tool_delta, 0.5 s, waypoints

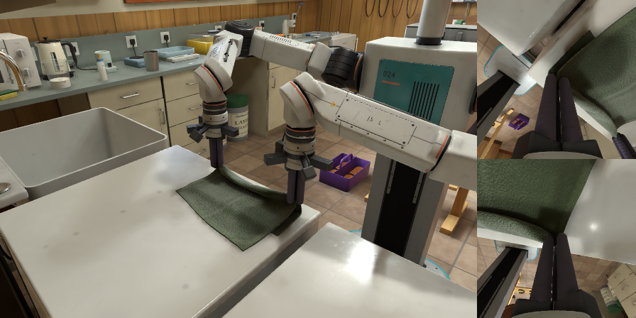R -69 440 827, 0 100 -1, -96 0 -27, 9. L 126 440 641, 0 100 0, -96 -1 -28, 9. Camera 488, -1 46 89, 100 2 0

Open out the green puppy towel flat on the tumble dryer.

R491487524500500500496 L492486524500500500495
